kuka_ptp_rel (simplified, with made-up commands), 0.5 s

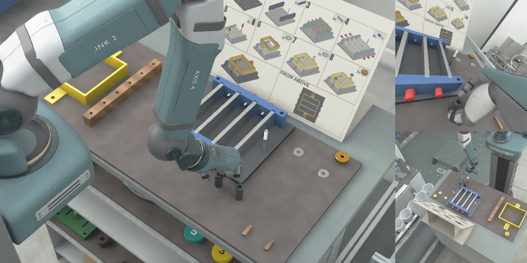R joints 27 60 135 -54 19, 411 -152 45, 14 15 -98, 74 -68 0, 20, tips 15 22 124, 16 71 125, 6 44 74. Torso joints 836. Base. Camera -243 -623 1079, 52 42 -74, 63 -78 0

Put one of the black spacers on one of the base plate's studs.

PTP_REL {A1 -0.13, A2 0.06, A3 -0.07, A4 0.00, A5 0.10}
GRIP(14.3)
SET_thumb({thumb_x -0.2, thumb_y 3.4, thumb_z 0.0})
SET_index({index_x 0.3, index_y -2.4, index_z 0.2})
